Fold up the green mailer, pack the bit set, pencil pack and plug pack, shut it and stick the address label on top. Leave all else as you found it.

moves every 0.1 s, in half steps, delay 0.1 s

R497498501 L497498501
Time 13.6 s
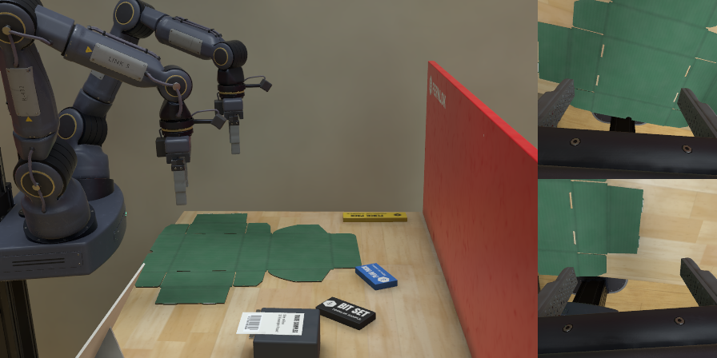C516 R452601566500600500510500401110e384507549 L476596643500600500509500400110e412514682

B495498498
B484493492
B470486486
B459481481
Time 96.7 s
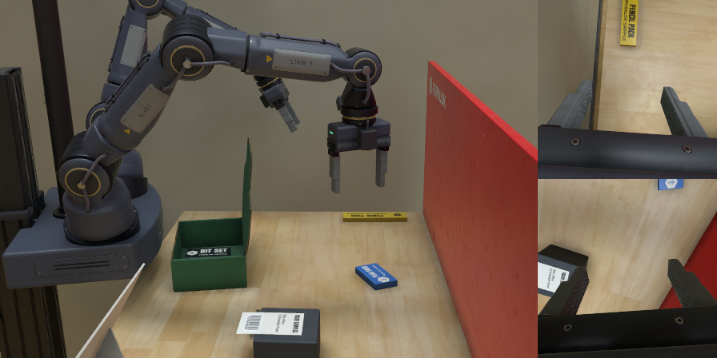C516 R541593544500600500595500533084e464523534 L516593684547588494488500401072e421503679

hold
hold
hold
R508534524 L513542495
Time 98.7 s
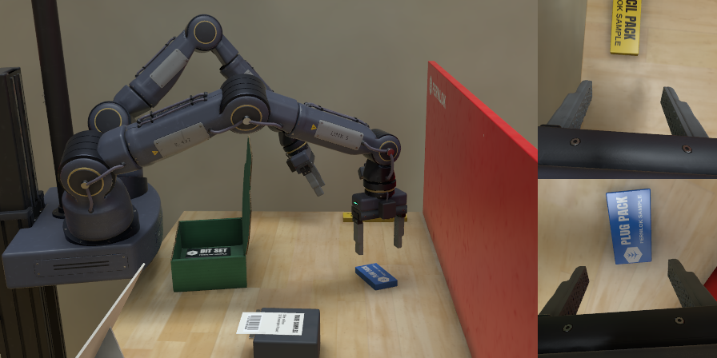C516 R556641575500600500595500533084e487553554 L538640679547588494488500401072e460531679

R498532517 L583532493
R496530518 L583530493500498500500
R497530516500500500488 L581530497500498500488
R498534513 L572532497501498498500
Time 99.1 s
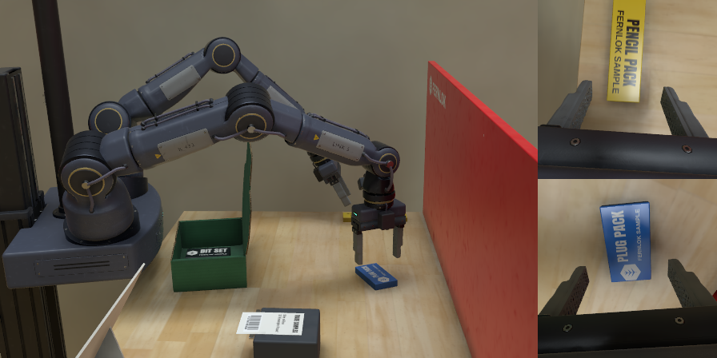C516 R557650579500600500595500533084e489558556 L559649678546589495489500401072e471547674

R497536510 L562536496
R497540505 L545540495
R496542503 L529540496
R497526501 L513526500
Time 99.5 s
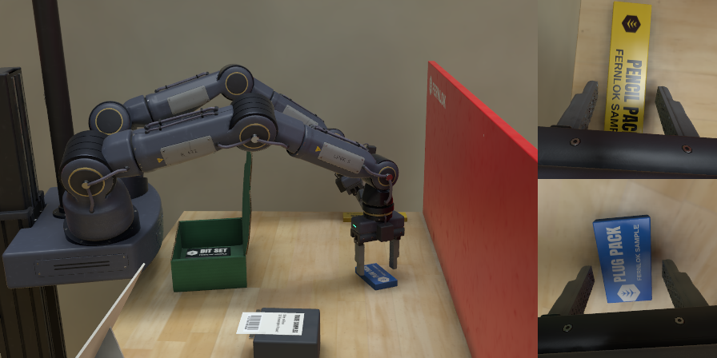C516 R557659581500600500595500533072e490564558 L570658677546589495490500400060e477563672

hold
hold
hold
R498498499500500500472 L498498499500500500472
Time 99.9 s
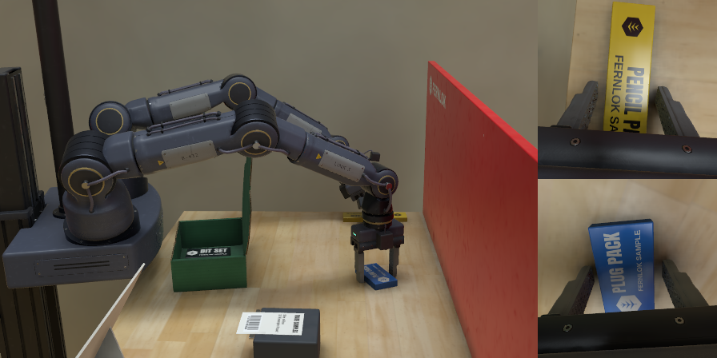C516 R557660581500600500595500533072e490565558 L570659677547588495490500400060e477564672

hold
hold
hold
hold
hold
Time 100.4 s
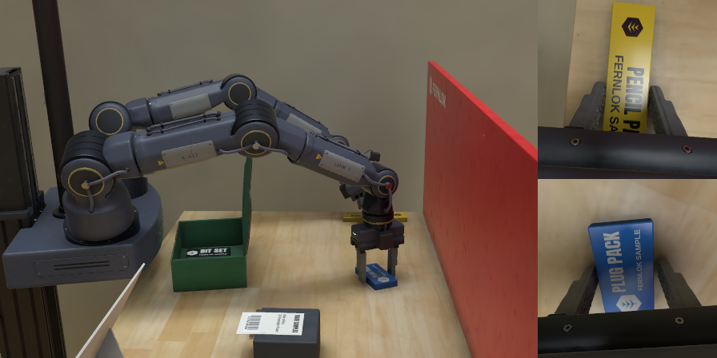C516 R557660581500600500595500533055e490565558 L570659677547588495490500400043e477564672

hold
hold
R493454501500504500500 L491458500500504500500
R488408503500512500500 L478418500500510500500
R470390508500532500500 L452408503500522500500
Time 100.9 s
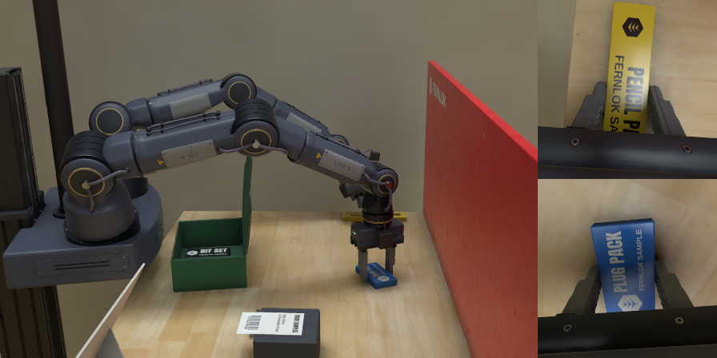C516 R556654581500600500595500530054e488557557 L570653677547588495488500401043e475556673

R452402512500554500500 L425428504500536500500
R444406515500564500500 L416436504500542500500
R441404516499566502500 L412432504500544500500e438428561
R441404516499566502500 L410434503499544502500e436438556
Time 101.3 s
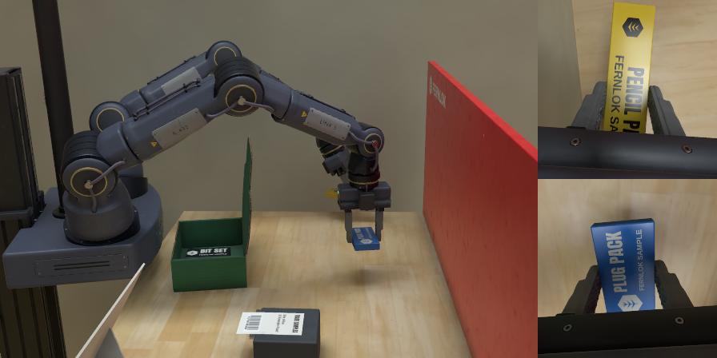C516 R546632584501600500600499490054e479536557 L554637678544588483462501407043e462537686

R443406517499566502500 L412436504499544502500e435448553
R443406517499566502500 L412436504500544500500e433454548
R441406516499566502500 L410436503500544500500e432458541
R442404514500566500500 L409434505499546502500e433460534
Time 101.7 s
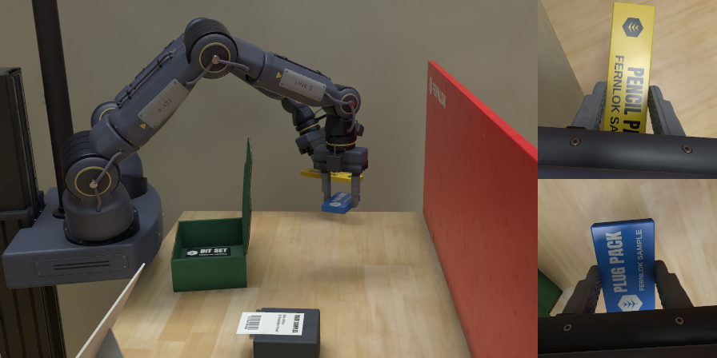C516 R534612587500600500583499444054e466520558 L535623678536588470434501425043e446526696

R444408515500564500500 L411436506499544502500
R444408515501566503500 L411438506499544502500
R443404517499566502500 L407436504500544500500
R442404514500566500500 L407434504500544500500
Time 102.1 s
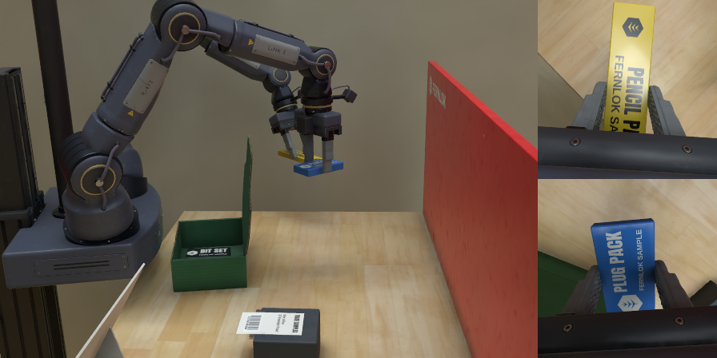C516 R522591591500600500545500411054e452509559 L515610680524588460413500450043e431517700

R447414513500560500500 L411436506499544502500
R467444509500538500500 L408434507499544502500
R488482503499514502500 L415440506499540502500
L449464504499526502500
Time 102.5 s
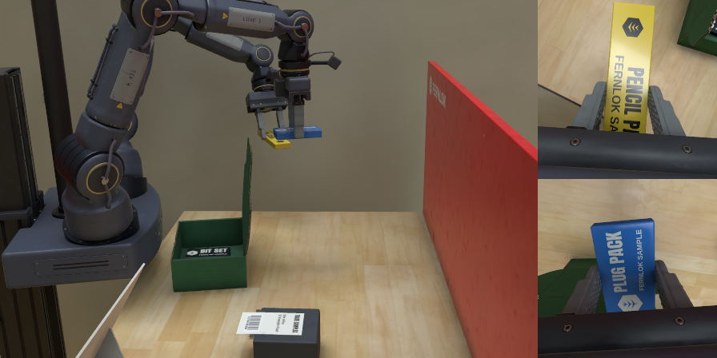C516 R513576594500600500512499401054e444505558 L495596681510588454402501480043e417510699

L482488500
hold
hold
hold
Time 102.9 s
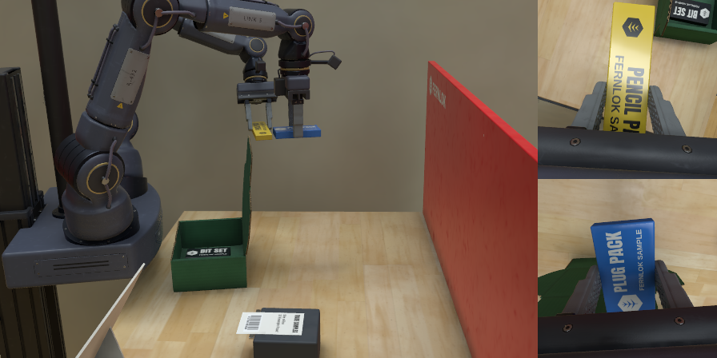C516 R513577594500600499512499401054e445505558 L492593682505588453401500488043e417510699

hold
R499498497
hold
hold
R497500496 L498498499
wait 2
B497500499
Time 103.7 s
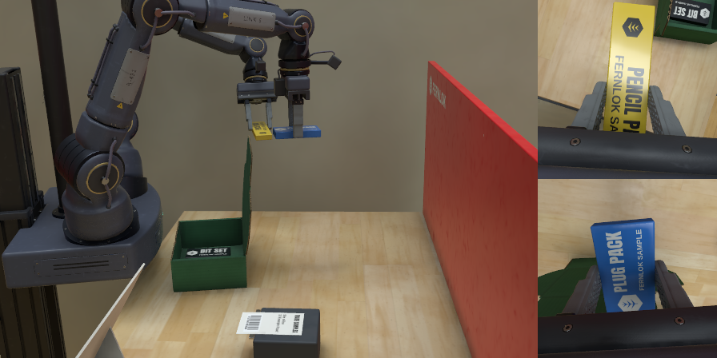C516 R513577593500600499512499401054e445505558 L492593682505588453401500488043e417510699

B487499498
B473498496
R490494497 B460497495
B451496493
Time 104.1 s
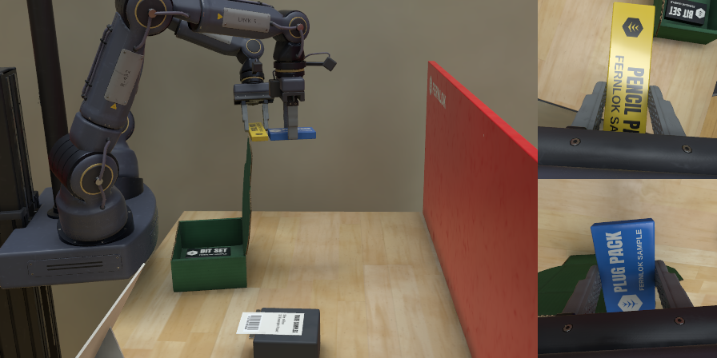C516 R503577590500600499511499401054e433504555 L482593679505588453401500489043e406510697

B445496492
B441496491
B441496491
B446497492
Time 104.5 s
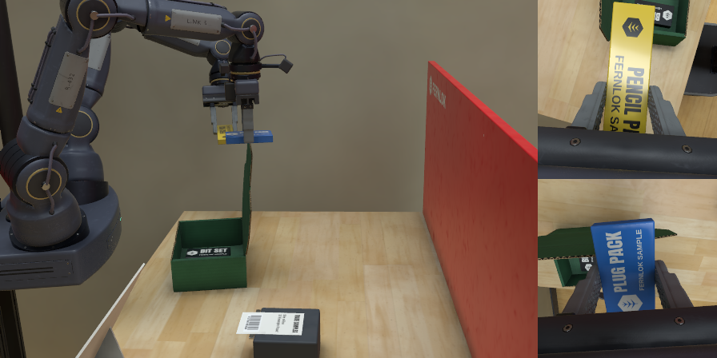C516 R480576583500600499508499400054e407505549 L462593672504588453400500491043e385510692

B453497493
B464497495
B477498497
B490500499
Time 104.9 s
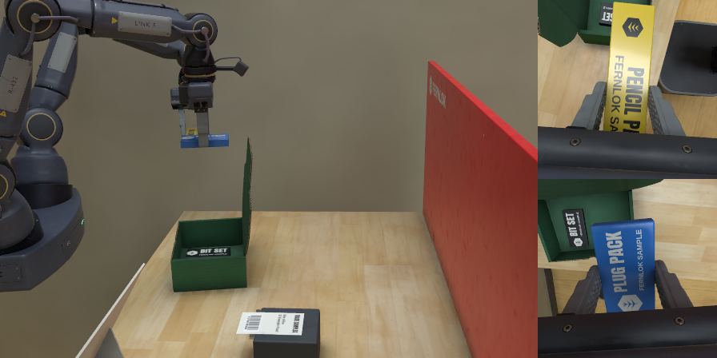C516 R460576578500600500506500400054e391505546 L443593667503588453400500493043e370510689

hold
hold
hold
hold
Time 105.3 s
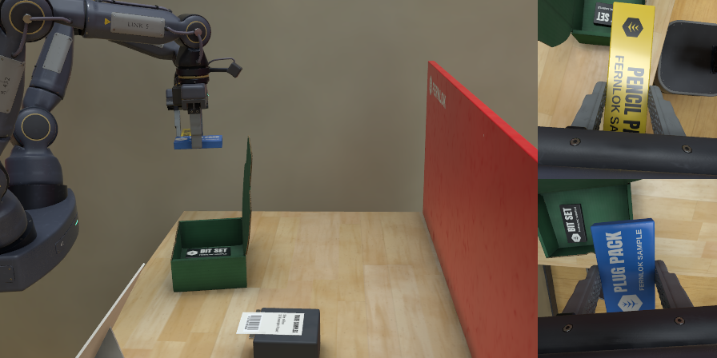C516 R461577578499600499506499400054e390505546 L444593667503588453400499493043e370510689

R496498498 L496498498
R498506499e504508502 L498506499e502508501
R498518499e502520501 L498516499e502520501
R498530499e502532501 L498528499e502532501
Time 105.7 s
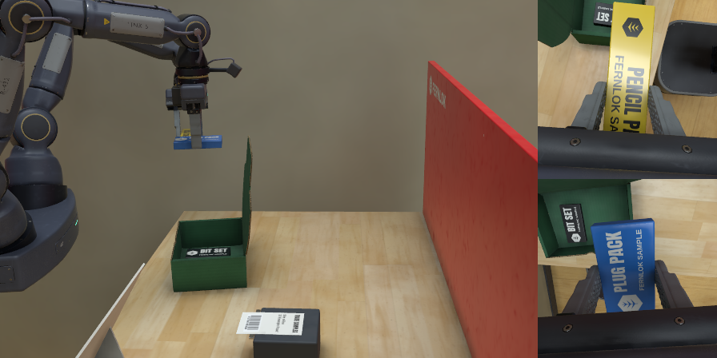C516 R460578578500600499506499400054e390507546 L443594667503588453400500493043e370512689

R499538497e502540501 L498538499e504540502
R497548496e504542502 L498548499e505544503
R496548498e504542502 L497550496e505544503
R498542499e502542501 L497542496e504542500
